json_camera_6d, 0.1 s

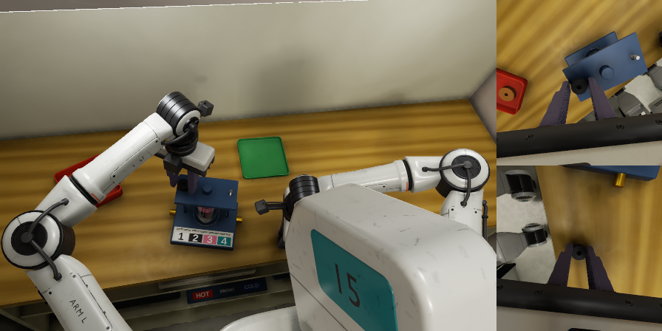R 92 193 1044, -10 53 84, 8 -84 53, 25. L -150 44 919, -10 52 85, 91 39 -13, 35. Camera 990, 11 -52 -85
{"right": {"position": [0.092, 0.193, 1.044], "rotation": [-0.992, -0.118, -0.046, 0.076, -0.843, 0.533], "gripper": 0.025}, "left": {"position": [-0.150, 0.044, 0.919], "rotation": [0.393, -0.759, 0.519, 0.914, 0.386, -0.126], "gripper": 0.035}}

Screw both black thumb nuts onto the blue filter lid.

{"right": {"position": [0.092, 0.193, 1.044], "rotation": [-0.992, -0.119, -0.046, 0.076, -0.843, 0.532], "gripper": 0.000}, "left": {"position": [-0.150, 0.044, 0.919], "rotation": [-0.060, -0.852, 0.520, 0.993, 0.004, 0.120], "gripper": 0.035}}
